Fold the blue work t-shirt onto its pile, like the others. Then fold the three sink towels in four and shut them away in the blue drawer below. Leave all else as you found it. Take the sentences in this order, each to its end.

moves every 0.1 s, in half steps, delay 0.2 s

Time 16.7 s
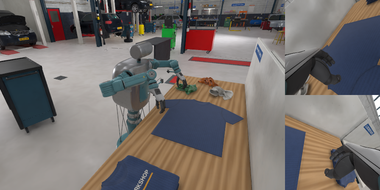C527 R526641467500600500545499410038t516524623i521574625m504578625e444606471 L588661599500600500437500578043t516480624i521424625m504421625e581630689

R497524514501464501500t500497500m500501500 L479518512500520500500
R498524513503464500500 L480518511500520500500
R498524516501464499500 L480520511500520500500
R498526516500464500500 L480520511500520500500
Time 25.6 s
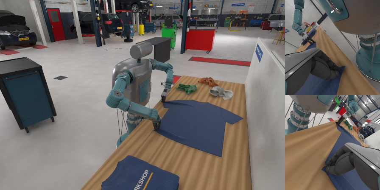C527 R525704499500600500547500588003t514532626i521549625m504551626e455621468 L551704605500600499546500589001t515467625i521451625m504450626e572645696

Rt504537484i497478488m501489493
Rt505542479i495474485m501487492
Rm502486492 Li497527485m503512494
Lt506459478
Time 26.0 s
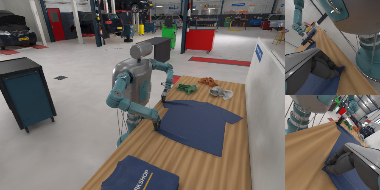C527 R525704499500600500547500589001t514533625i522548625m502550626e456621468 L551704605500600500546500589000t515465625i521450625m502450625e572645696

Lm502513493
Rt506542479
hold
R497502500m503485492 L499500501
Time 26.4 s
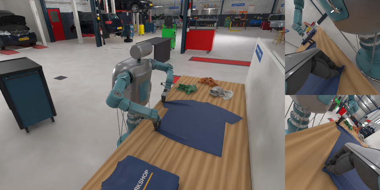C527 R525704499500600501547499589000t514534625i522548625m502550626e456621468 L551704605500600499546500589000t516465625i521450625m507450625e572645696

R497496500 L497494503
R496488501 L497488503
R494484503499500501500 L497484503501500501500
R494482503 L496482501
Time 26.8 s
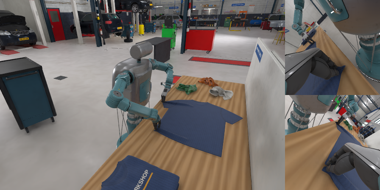C527 R524704499500600501547499589000t514534625i522548625m503551626e455621468 L551703605500600500546500589000t516464625i521450626m506450625e572644696

R496482501 L496482501
R497486500 L497486503
R499494501500498500500 L499492501
L500498500500502500500
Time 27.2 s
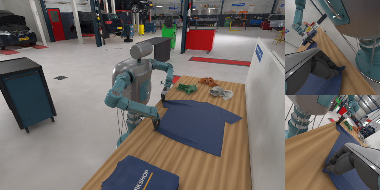C527 R523700499500600500547500588000t514534625i522548625m503551626e452620469 L550700606500600500546500589000t516464625i521450626m506450625e572643697

R500500500500500500500
hold
hold
hold
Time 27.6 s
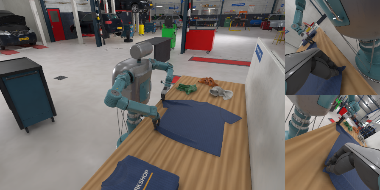C527 R523699499500600500546500589000t514534625i522548625m503551626e452620469 L550699606500600500547500588000t516464625i521450626m506450625e572643696

B498500500
B489500500
B475500500
B461500500
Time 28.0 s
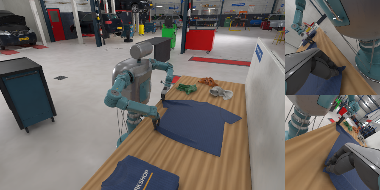C527 R522700500499600500546500589000t514534625i522548625m503551626e451620469 L549699606499600500547500588000t516464625i521450626m506450625e571643697

B450500500
B444500500
B443500500
B447500500
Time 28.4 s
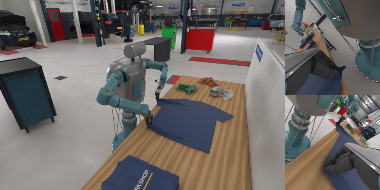C527 R503699510500600500546500589000t514534625i522548625m503551626e432620479 L530699616500600500547500588000t516464625i521450626m506450625e552643707

B454500500
B464500500
B477500500
B491500500
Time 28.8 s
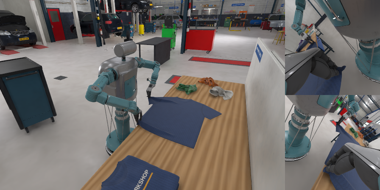C527 R484699520500600500546500589000t514534625i522548625m503551626e414620489 L511699626500600500547500588000t516464625i521450626m506450625e533643717

hold
hold
hold
hold
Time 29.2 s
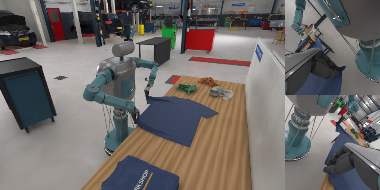C527 R483699520500600500546500589000t514534625i522548625m503551626e412620490 L510699627500600500547500588000t516464625i521450626m506450625e532643718

hold
hold
hold
hold
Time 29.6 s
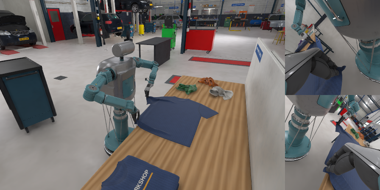C527 R483699520500600500546500589000t514534625i522548625m503551626e412620490 L509699627500600500547500588000t516464625i521450626m506450625e532643718

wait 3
R501494499501500501500 L506486497501500501500
R506486497 L513470493
R511478495501500504500 L521454488501500504500
R516476493503500506500 L527446485503500506500
R517476492504500507500 L536442482504498507500
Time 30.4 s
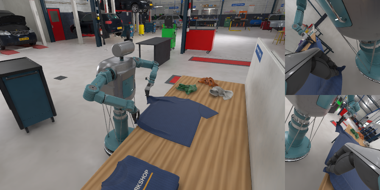C527 R483697520499600501546500589000t514534625i522548625m503551626e412619490 L511695626499600501547500588000t516464625i521450626m506450625e533641716

R517478492504500507500 L539444479504498507500
R520478489504500507500 L541446480504500507500
R523480489504500507500 L543450478503500509500
R524484488506500509500 L549452475503500509500
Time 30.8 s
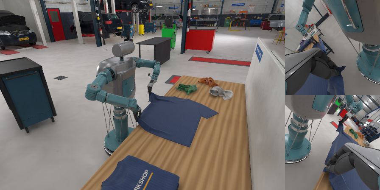C527 R487692519494600503546500589000t514534625i522548625m503551626e417618489 L518683622494600504546500589000t516464625i521450626m506450625e538638711

R526486486504500510500 L551454473504500507500
R529488486503500509500 L553460471506500509500
R529488486503500509500 L554464473506500509500
R527490488506500509500 L556470471504500507500
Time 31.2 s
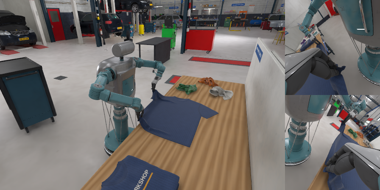C527 R492689516487599507546500589000t514534625i522548625m503551626e425617489 L528673617488599506546500589000t516464625i521450626m506450625e543637703

R527492485506500509500e544494505 L559476469504500507500
R527494485504500510500 L561480469506500509500e521488447
R530494485504500510500 L564482469506500509500e519484442
R529496486504500510500 L563488467506500509500
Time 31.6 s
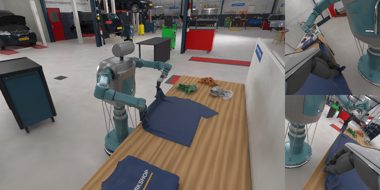C527 R497687513481598510546500589000t514534625i522548625m503551626e434616490 L540666611481598510546500589000t516464625i521450626m506450625e548635692

R527500485504500510500 L563496467504500510500
R527504485504500510500 L563504467504500510500
R529506486506500509500e542526515 L561510469506498509500
R526508486504500507500 L557516470504498507500
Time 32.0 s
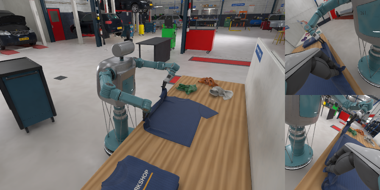C527 R503686510474595514546500589000t514534625i522548625m503551626e444618493 L553664604473595513547501589000t516464625i521450626m506450625e550633678

R521510488503500509500 L551520475504500504500
R517508492 L540518481504500504500
R513506496501500504500 L529514486503500503500
R507502496 L514508492501500501500
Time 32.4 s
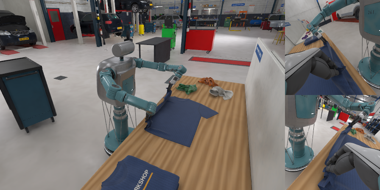C527 R508688507468593517546500589000t514534625i522548625m503551626e452622496 L565668598468593516546500589000t516464625i521450626m506450625e551632664

hold
hold
hold
hold
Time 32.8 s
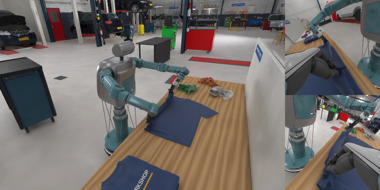C527 R509688507467593517546500589000t514534625i522548625m503551626e454623497 L567669597467593517546500589000t516464625i521450626m506450625e550631660

hold
L503500500
R501500499
L501500499
hold
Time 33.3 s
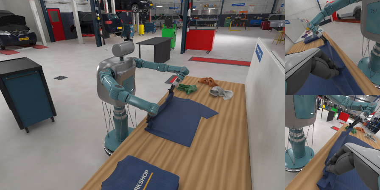C527 R509688507467593517546500589000t514534625i522548625m503551626e454623497 L567669597467593517546500589000t516464625i521450626m506450625e550631660

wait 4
R499500501 L499500501 B501500500
R496500501 L496500501 B502500500
R494500503 L494500503 B503500500
R493500504 L493500504 B504500500
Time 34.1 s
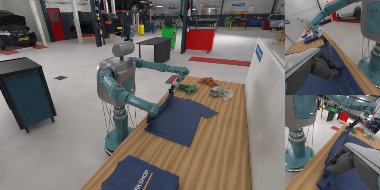C527 R509688507467593517546500589000t514534625i522548625m503551626e454623497 L568669597467593517546500589000t516464625i521450626m506450625e551631660

R490500504 L491500506 B505500500
R489500505 L489500505 B506500500
R489500505 L487500507 B506500500
R487500507 L487500507 B507500500
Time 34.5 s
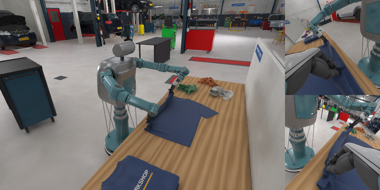C527 R509688507467593517546500589000t514534625i522548625m503551626e454622495 L568669597467593517546500589000t516464625i521450626m506450625e553632662

R483500508 L486500508 B508500500
R483500508 L483500508 B509500500
R481500510 L480500508 B510500500
R480500511 L479500512e501500530 B511500500
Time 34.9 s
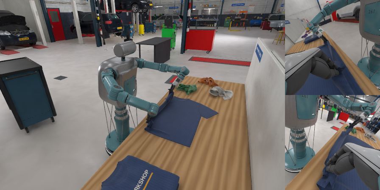C527 R509688507467593517546500589000t514534625i522548625m503551626e453622491 L567669597467593517546500589000t516464625i521450626m506450625e556634664

R477500511 L479500512 B512500500
R476500512 L479500512 B512500500
R476500512e476490493 L476500512 B513500500
R473500512 L473500512 B513500501
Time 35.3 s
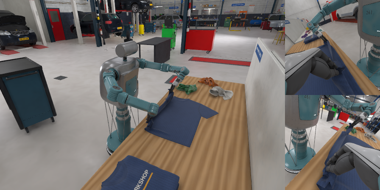C527 R509688507467593517546500589000t514534625i522548625m503551626e452621487 L567669597467593517546500589000t516464625i521450626m506450625e560634668

R473500515 L473500515 B514500501
R471500514 L471500514 B514500500
R471500514 L471500514 B515500500
R470500515 L470500515 B516500500
